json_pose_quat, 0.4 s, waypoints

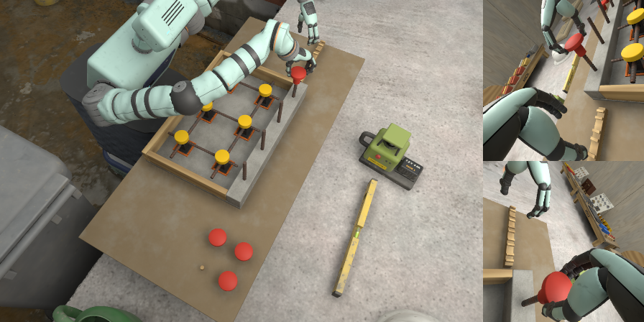R 635 167 384, 0 -1 -100, 71 71 0, 43, tips 12 11 104, 17 66 105, 3 67 105. L 585 347 364, 0 0 -100, -82 57 0, 54, tips 13 -6 104, 17 -73 105, 4 -73 105. Base. Camera 843 -592 1217, -22 41 -88, 88 48 0
{"right": {"position": [0.635, 0.167, 0.384], "rotation": [0.003, 0.383, 0.924, -0.003], "gripper": 0.043, "thumb": [0.012, 0.011, 0.104], "index": [0.017, 0.066, 0.105], "middle": [0.003, 0.067, 0.105]}, "left": {"position": [0.585, 0.347, 0.364], "rotation": [0.000, 0.464, -0.886, 0.001], "gripper": 0.054, "thumb": [0.013, -0.006, 0.104], "index": [0.017, -0.073, 0.105], "middle": [0.004, -0.073, 0.105]}, "base": [0.000, 0.000, 0.000]}

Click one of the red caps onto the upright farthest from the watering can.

{"right": {"position": [0.636, 0.167, 0.369], "rotation": [0.001, 0.383, 0.924, -0.008], "gripper": 0.028, "thumb": [0.016, 0.046, 0.094], "index": [0.016, 0.042, 0.098], "middle": [0.005, 0.052, 0.102]}, "left": {"position": [0.587, 0.347, 0.363], "rotation": [0.002, 0.464, -0.886, 0.000], "index": [0.017, -0.072, 0.105]}}
